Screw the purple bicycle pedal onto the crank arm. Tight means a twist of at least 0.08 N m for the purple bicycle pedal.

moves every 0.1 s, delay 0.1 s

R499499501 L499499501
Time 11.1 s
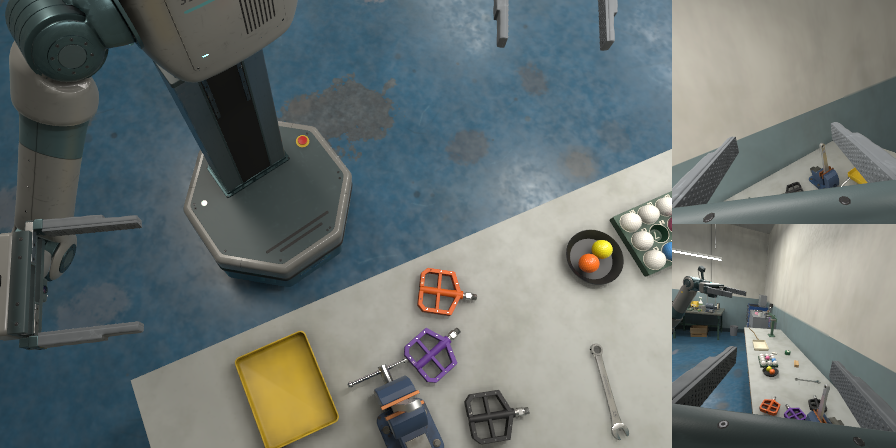C572 R438670290599507513512501401128e363741318 L576657367491507401401507509128e578721483

R499502501 L499502501
R499509501e500509500 L499509501e500509500
R499519501e501519501 L499518501e499519500
R499527501e501527502 L499526501e498527500
R499529501e501528502 L499529501e497530499
R499528501e501528502 L499529501e497530500
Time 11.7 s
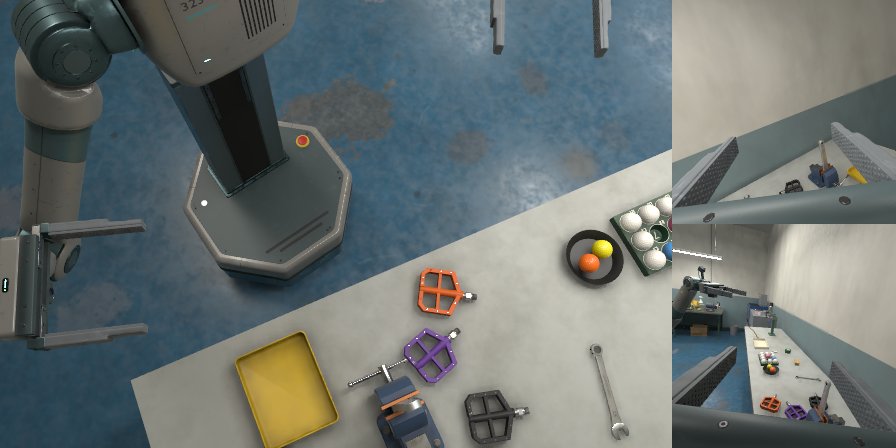C572 R438677290599507513512501401128e364749319 L576664367491507401401507509128e577729483

R499524501e500525499 L499524501e501525500
R499516501e499520494 L499516501e506517500
hold
hold
hold
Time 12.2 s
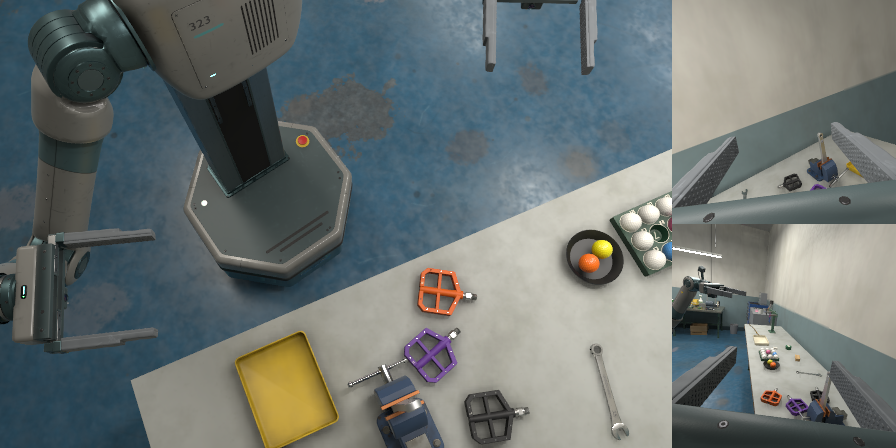C572 R438685290599507513512501401128e363756318 L576672367491507401401507509128e578736483

hold
R502493508503496498500 L499505497502501504500
R506485514507491496500 L500510491505502509500
R509475522512486494500 L501517484509503515500
R510468527516482494500 L501522480512504518500
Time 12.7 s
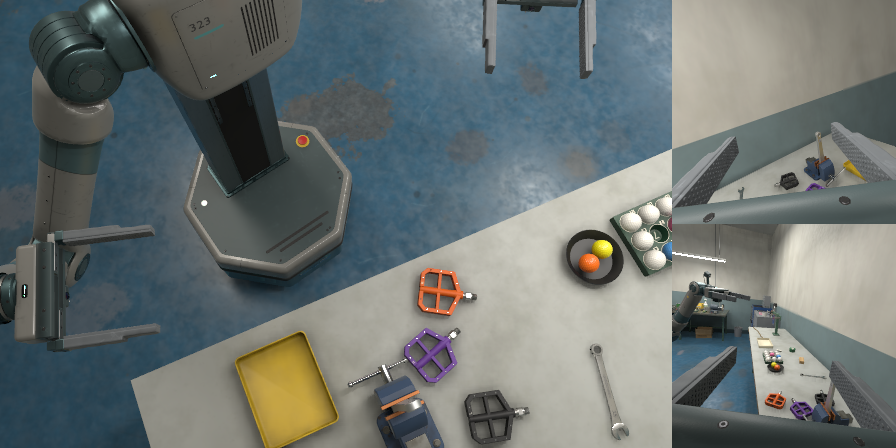C572 R439682293598504519519506402128e365755316 L576674365489510401401501511128e580734483

R508463530520479494500 L502526478514503521500
R506460530522478495500 L503528478515502522500
R503460528523478496500 L506529477517501523500
R502461525524479497500 L508529477518500523500
R501462520525480499500 L512529477519498522500
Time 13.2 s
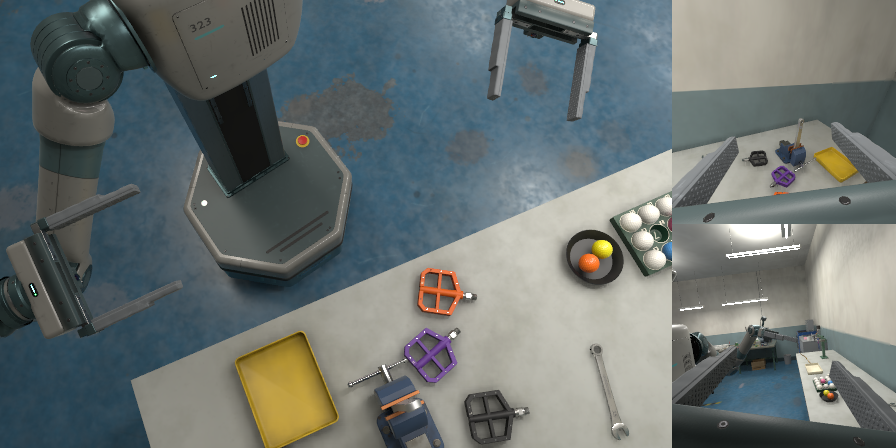C572 R442667305588487546548531418128e369751308 L578685355480526406406467511128e588724480

R502463516526481500500 L516528477519496521500
R503465511527482502500 L521526476519493520500
R505467507527483503500 L524525475519492520500
R508469502528485505500 L527524473520490519500
R511472497529488506500e504498496 L529523471520489518500
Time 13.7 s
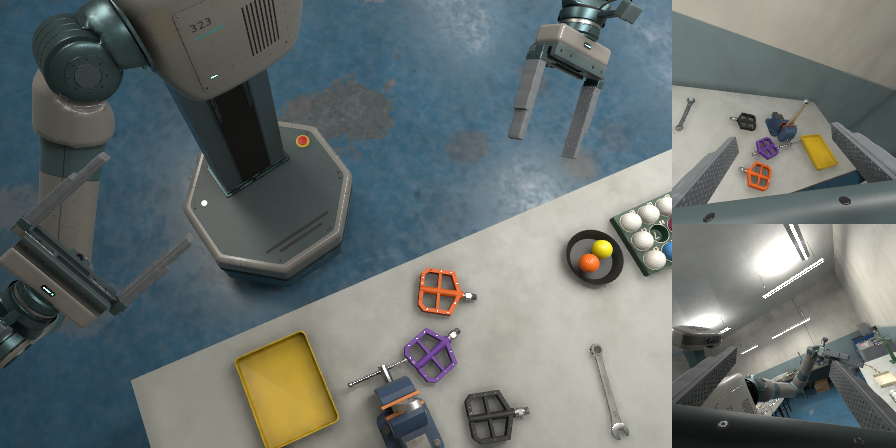C572 R444651310574467559565559452128e372748303 L586697344475545414421439491128e596715469

R516477492530491507500 L529521469520487516500
R521482488530493508500 L529519467520486516500
R526488483531496508500 L525518465520485515500
R531494477531500508500 L522518463520485515500
R535503471531505508500 L516519462520484514500
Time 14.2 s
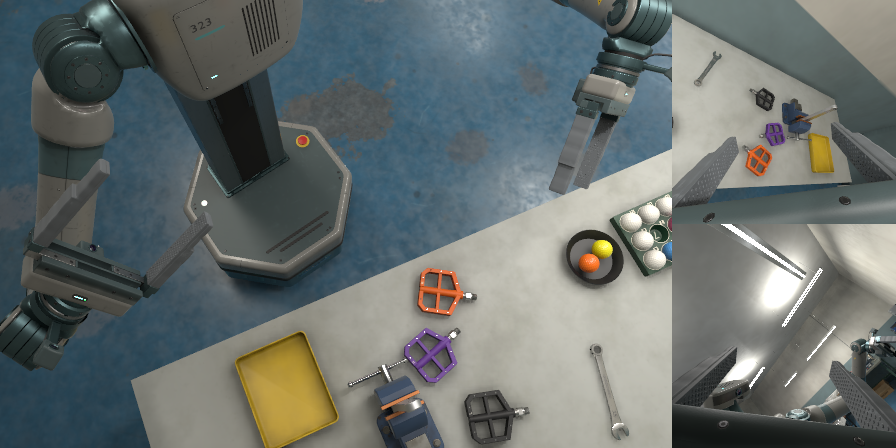C572 R453643305571450550561579491128e370747303 L598707329476563426443429458128e601711447

R537511466530509507500 L511520461520484513500
R537521461528514505500 L503522460521484512500
R536528457526518503500 L497524459521484511500
R533535454524523502500 L490527458521483510500
R528540453521526501500 L484530459521483509500
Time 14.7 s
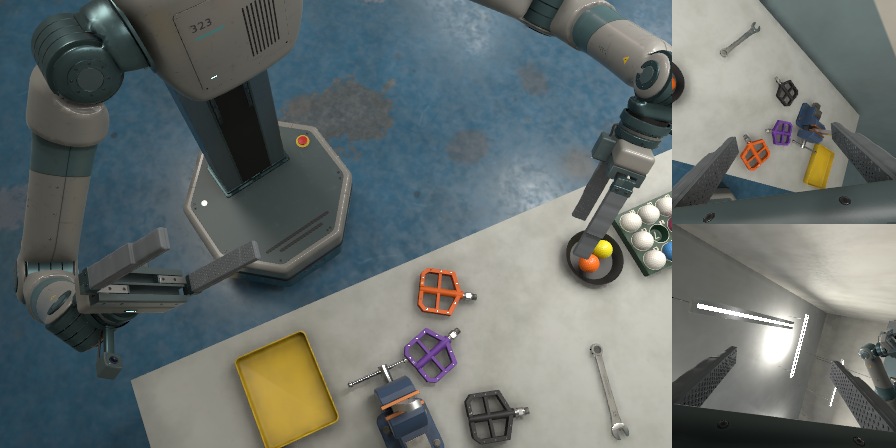C572 R470650289580442514556581517128e361748309 L601717312477579443470439427128e601706420

R522544454517528500500 L478532461522482508500e481495434
R517547456515530499500 L473534462522482506500
R514551458513531500500 L469537464522482504500
R512556462511531502500 L466539467521481503500
R512560467510531505500e513507499 L464541470521480501500
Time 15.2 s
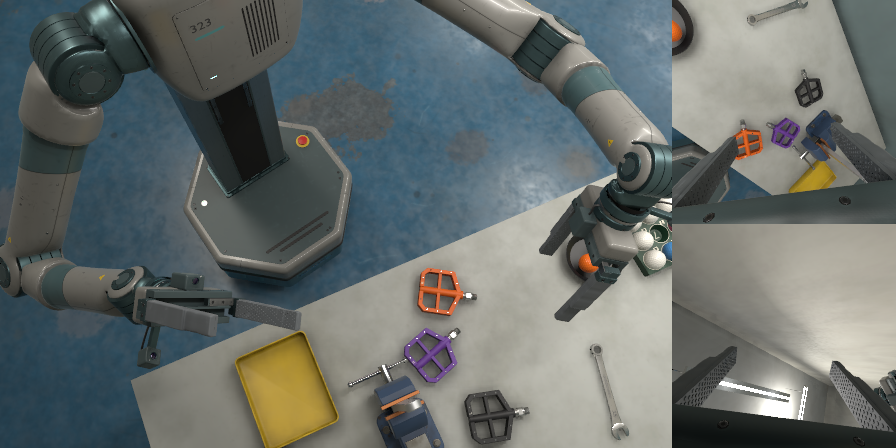C572 R479669269575443467564576511128e356747312 L591732295480592466498465406128e591704393

R515564473510531507460e527518504 L462542473520480499500
R519567481510530509460e540527508 L460544476520479496500
R524569490510529512460e551535516 L459544479518479494479
R529570501510526515460e558537521 L459544482517478492500
R534569511510524518500e564536526 L460543484516478490500
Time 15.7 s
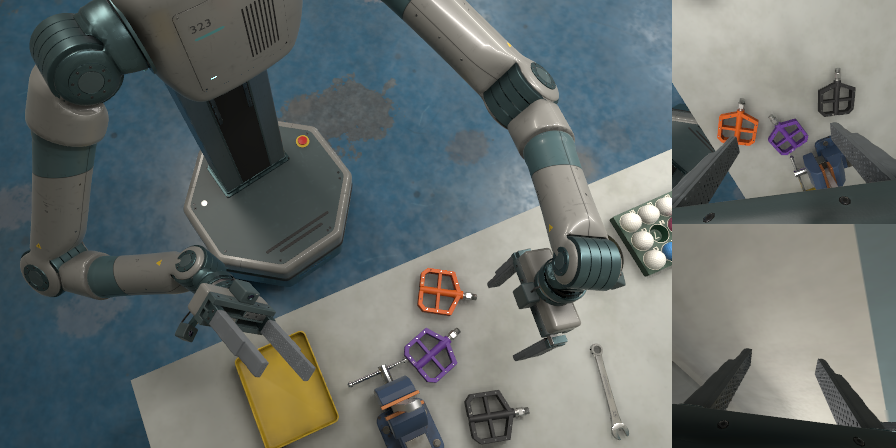C572 R486698259557458430556583495067e372759317 L575751284490599490527493404107e575705372

R539565521510520521500 L461542487514478487500
R542560530509517522500 L463540489512479486500
R543552537508514523500 L468538492509481485500
R542545542507511523500 L473538494507483486500
R537535542505508521500e554513529 L481538497505487489500
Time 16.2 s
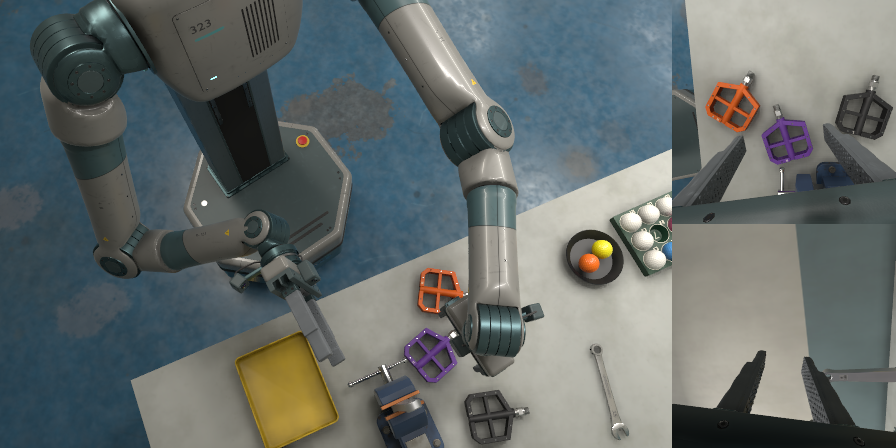C572 R503724269544483412527596495050e399772331 L559769278508599509556503417107e555708357

R532528540504505519500 L487539499503492493500
R526520535503503515500 L494536500501496496500
R521515529503502512500 L497531500
R513508519502501508500 L500520501
R506504510501501504500
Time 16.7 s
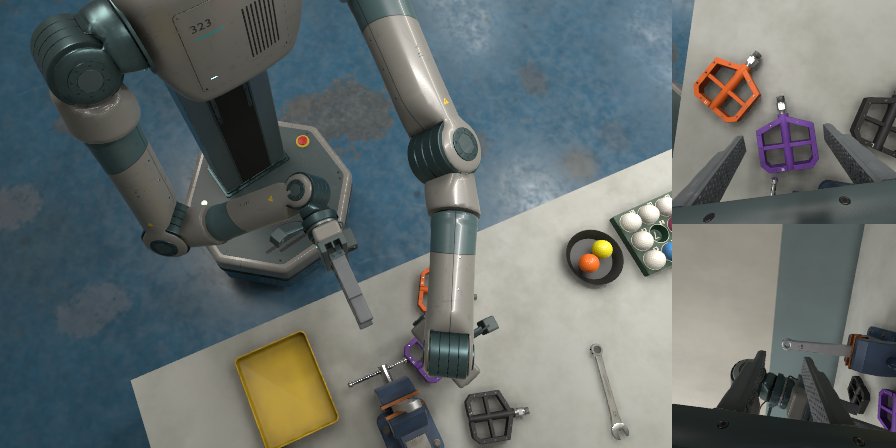C572 R516735284540499408502600499050e414775341 L555785277516598514564501423107e546712353

hold
L499499501
hold
hold
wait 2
R499498501 L499497503
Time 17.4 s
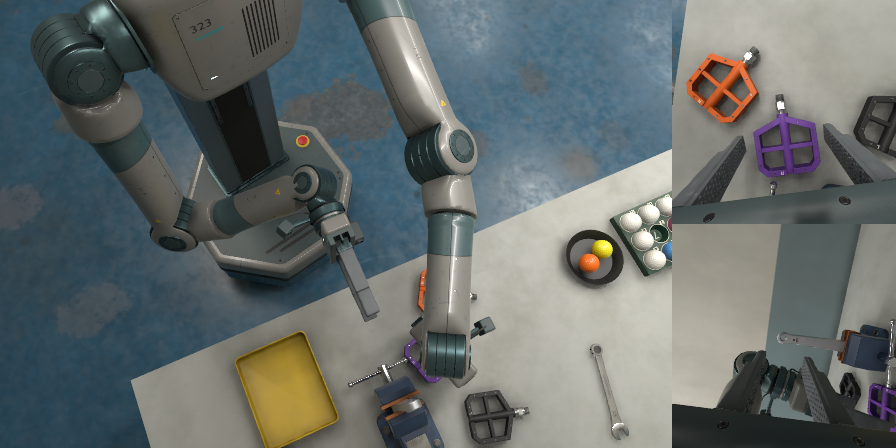C572 R517736285539500408500600500050e415775342 L555786277516598513564500423107e546713353

hold
hold
hold
hold
L499508501
L499516501
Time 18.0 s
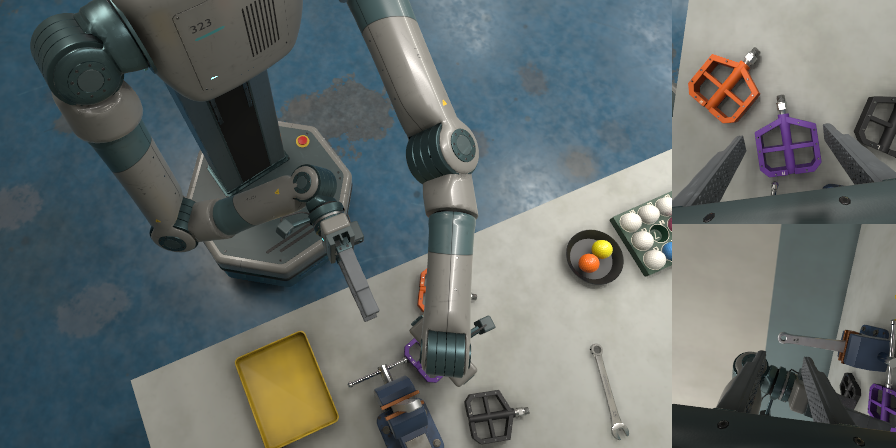C572 R516735285539500408500600500050e415775342 L555786277516598513564500423107e546713354

L500523502
R500499501 L500523501
L500521502
L499516501
L499510502
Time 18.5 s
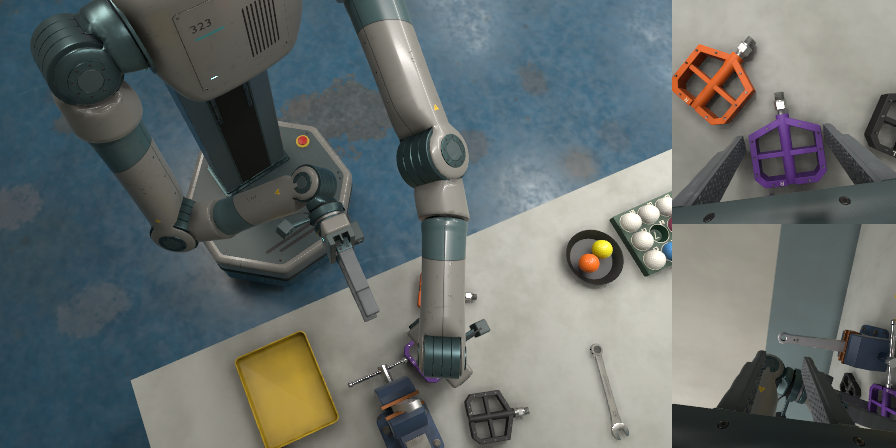C572 R516735285539500408500600500050e415775342 L555796278515598514564501423107e542715353

hold
hold
hold
L500498501500500499460
L500498501500500499460
L500498501500500500460
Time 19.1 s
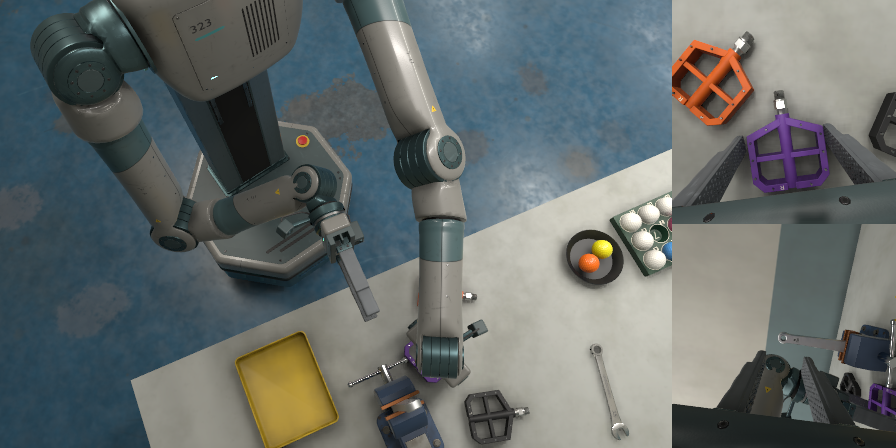C572 R517735285539500408500600500050e415775342 L555797278516598514564500423097e541716352

L500498502500500500490
L500496502500500500490
L502485504500500500490
L505470506
L506452508499504500500
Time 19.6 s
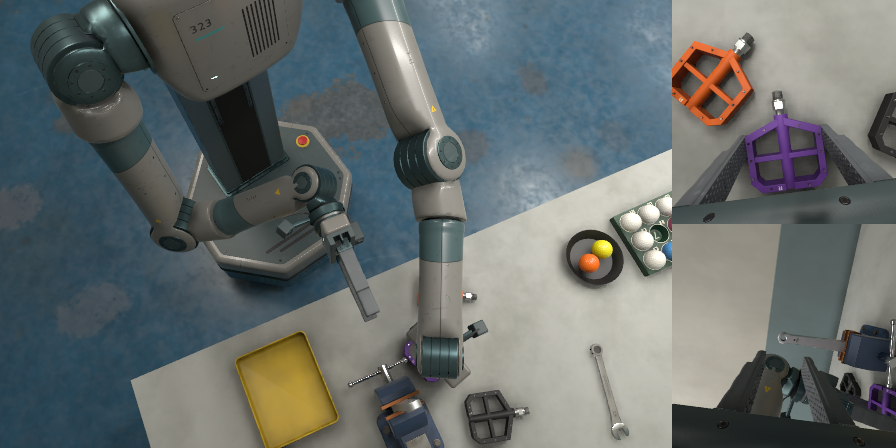C572 R516735285539500408500600500050e415775342 L555795278516598514564500423097e544715354

L505442508500509500500
L502446507500518500500
L498456504501525500500e519489507
L496466503501530500500e516492507
L495470502501532500500
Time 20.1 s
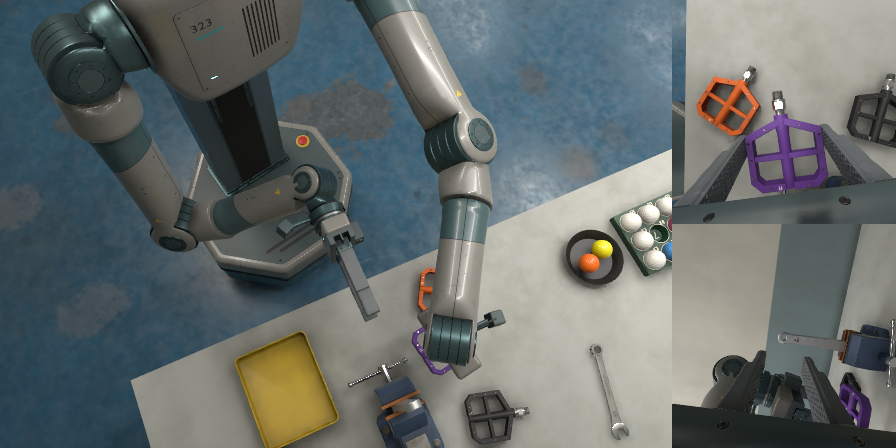C572 R517735285539500408500600500050e415775342 L557775280519598509545499411097e556711359

L495471502501533500500
L495472502501533500500
L495473501501532501500
L494473501500532501500
L494472501500532501500
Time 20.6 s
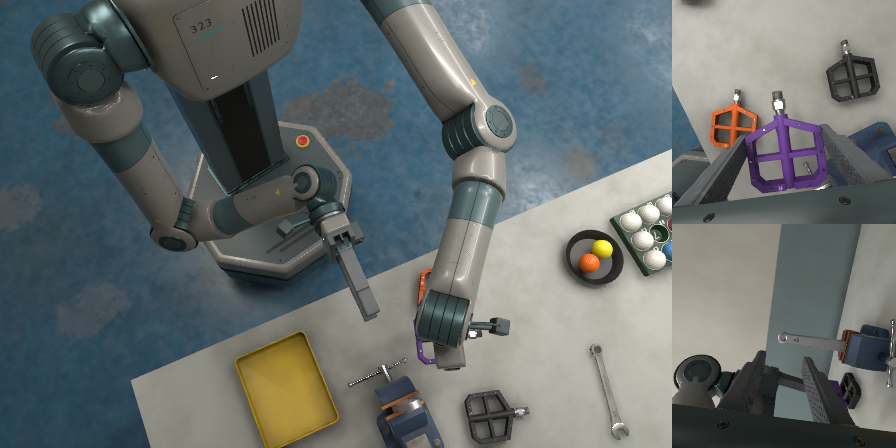C572 R517735285539500408500600500050e415775342 L555763280521598500498500400097e564706362

L494472502500532500500
L494472502500532500500
L494472502500532500500
L493473501501533500500
L493473501501533500500
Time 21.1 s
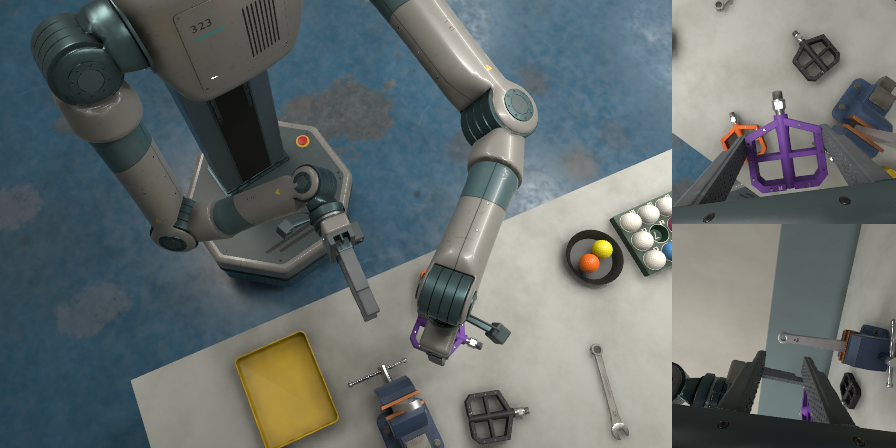C572 R517735285539500408500600500050e415775342 L552752280519598490452500412097e571700366

L493472501500532500500
L492472502500532500500
L490472501500532500500
L482474497500531501500
L468480487500523500500
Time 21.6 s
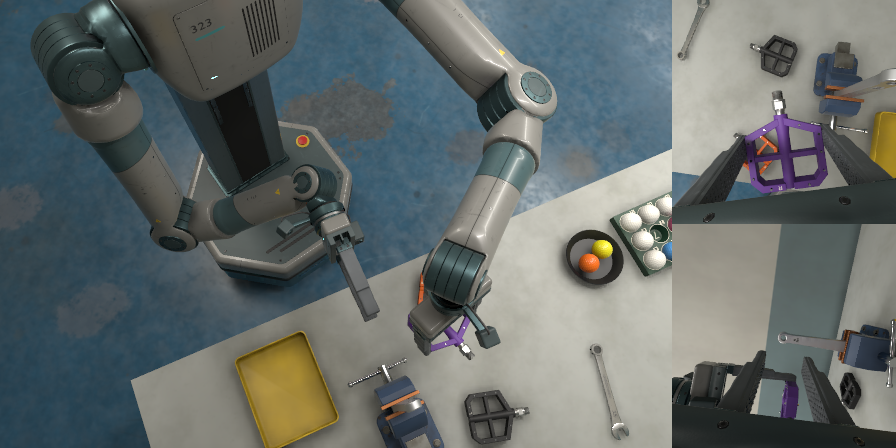C572 R517735285539500408500600500050e415775342 L549741281512598483416501445097e575693367

L454487478500515500500
L448494474
L451496475
L459497480e467500475
L468498485
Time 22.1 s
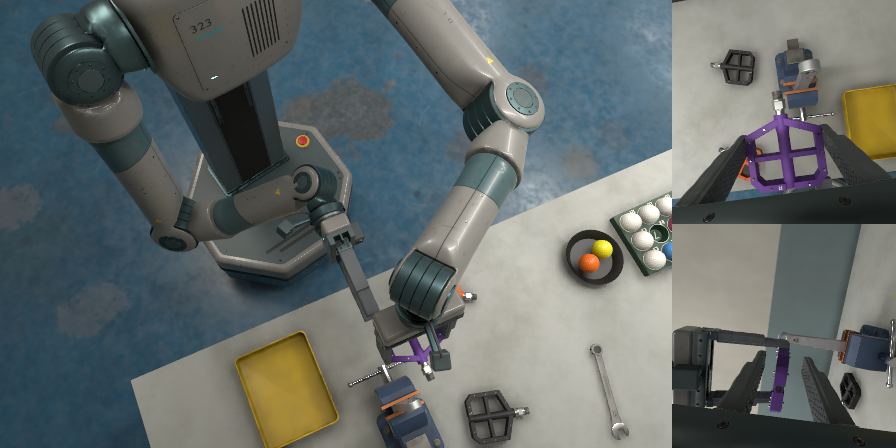C572 R516735285539500408500600500050e415775342 L531737271509598482408501461097e562690356

L480499491
hold
L497498500
hold
hold
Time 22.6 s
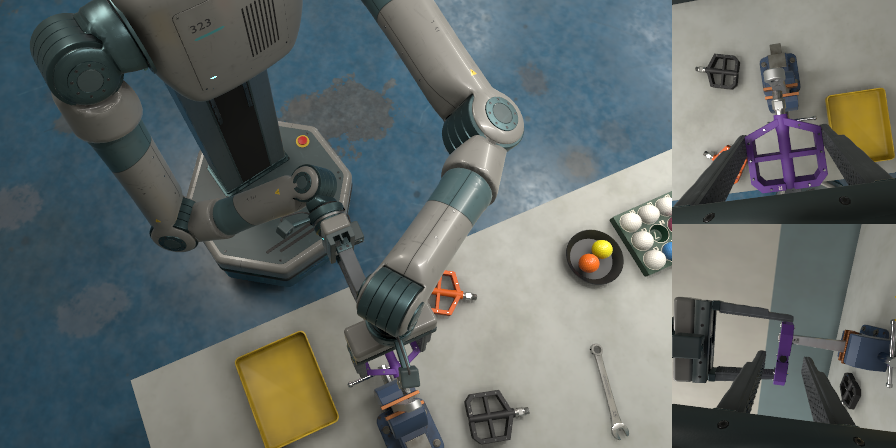C572 R517735285539500408500600500050e415775342 L524737268509598481408501461097e558690353

L500498500
L501498498499500500500
L502498495
L503499495
L502499495499500500500
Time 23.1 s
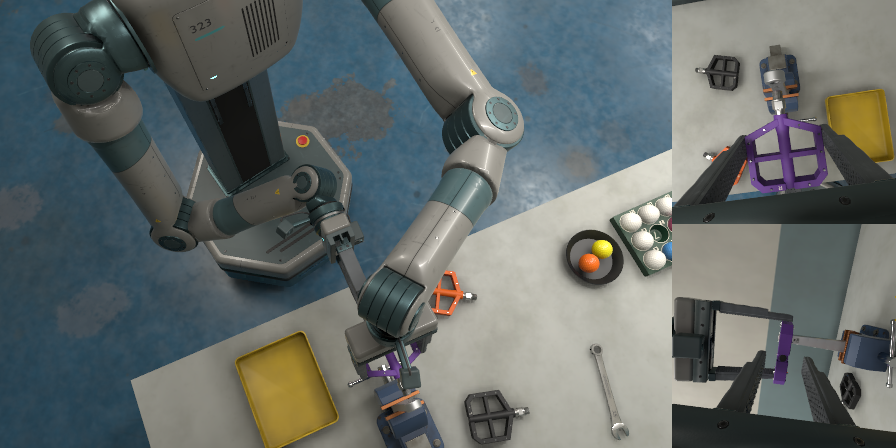C572 R516735285539500408500600500050e415775342 L525737267509598481408500461097e558690353

L502498497
L501498497
L501498498
L501498498
L501498499
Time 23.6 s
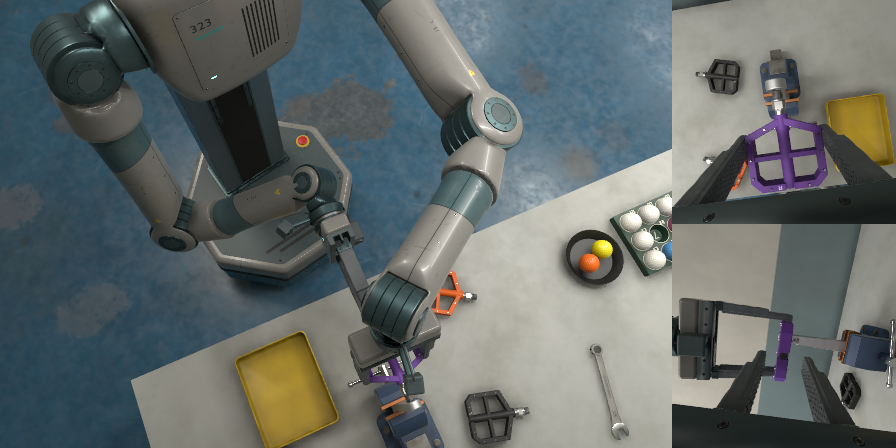C572 R517735285539500408500600500050e415775342 L526737265509598480408500461097e557689352

L501498499
L501498499
L500498501
hold
hold
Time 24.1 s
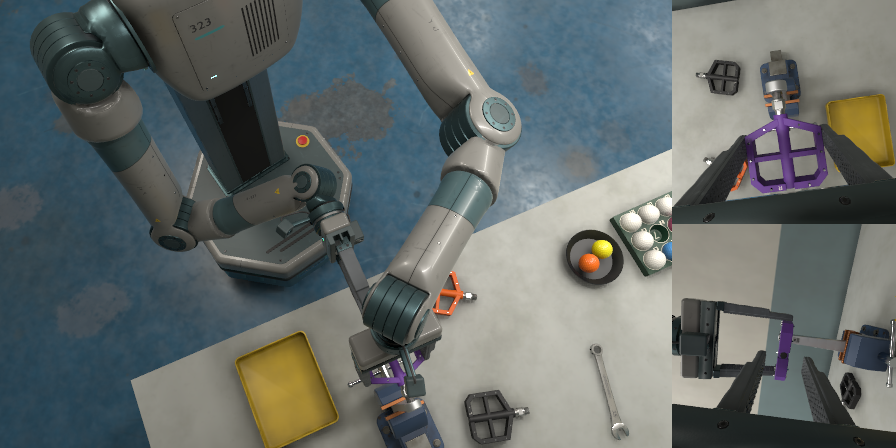C572 R516735285539500408500600500050e415775342 L526737264509598480408500461097e557689352

hold
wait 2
R500499499
R505499489
R511499476
R517498463
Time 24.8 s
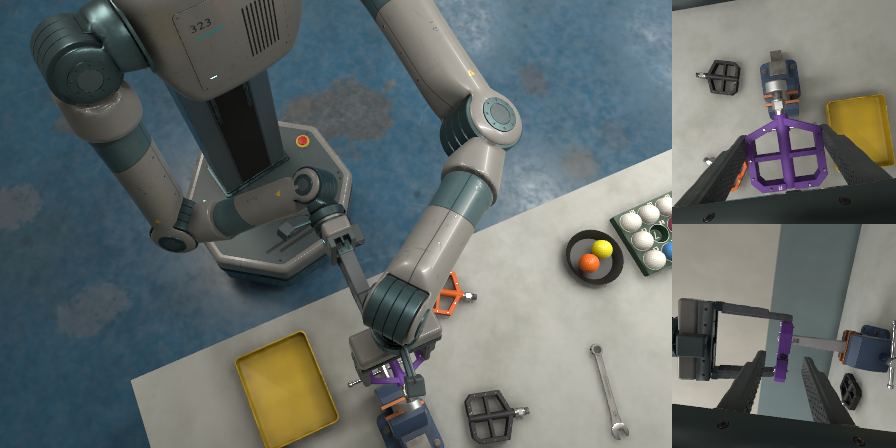C572 R519735280539500408500600500050e416774340 L526737264509598480408500461097e557689352

R520498456
R521498453e514485468
R521499453
R519499456
R517499461500499500475
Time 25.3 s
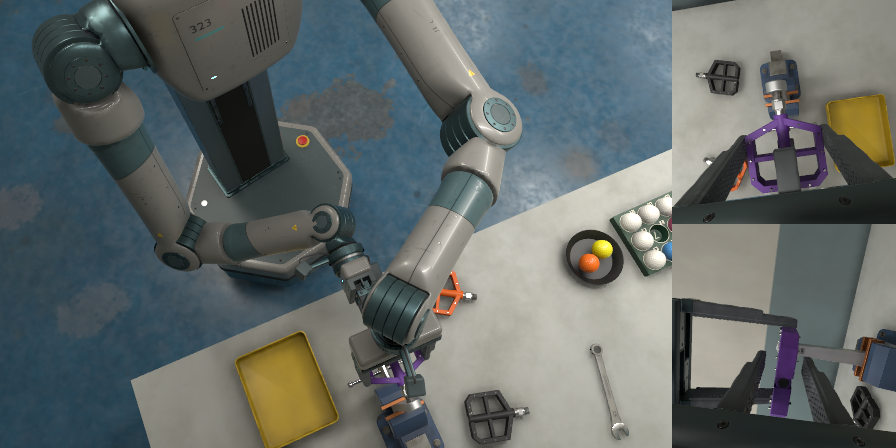C572 R527735262539500408500600500050e422768328 L526737264509598480408500461097e557689352

R514498469
R511498476
R506499486
hold
hold
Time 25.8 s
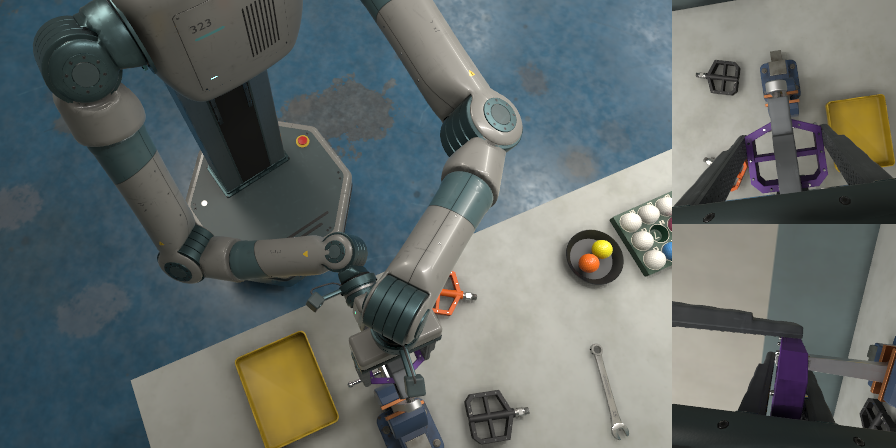C572 R531735252539499408500600500025e425765323 L526737264509598480408500461097e557689352

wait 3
R501499501
R502499500
R503499499
R502499499
R501499498
